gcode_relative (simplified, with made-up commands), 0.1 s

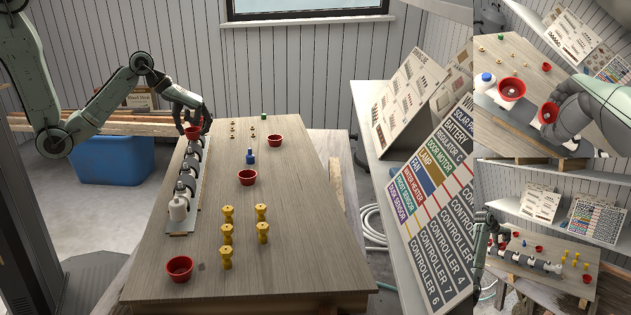R 496 21 830, 0 1 -100, 97 -24 0, 46, tips 20 22 149, 31 87 150, 8 87 150, -13 52 68. Base. Camera 396 -1098 1264, 19 88 -44, 97 -24 -7

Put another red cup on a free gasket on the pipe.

G91 G1 X0.0 Y0.0 Z0.0 A0.0 B0.0 C0.5 S46.4
M100 (thumb) 0.0 -4.1 0.0
M100 (index) -0.1 2.2 0.2
M100 (middle) 0.0 2.1 0.0
